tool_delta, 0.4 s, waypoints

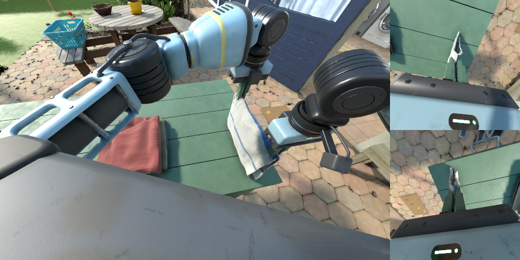R 215 320 154, 0 100 -1, -98 0 -18, 4. L 169 320 379, 0 100 -2, 98 0 19, 5. Base. Head 14 55. Camera 1339, 0 82 57, 100 0 0

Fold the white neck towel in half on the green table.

R500508523502500500496 L500493523499501501495 B500500500 E500500
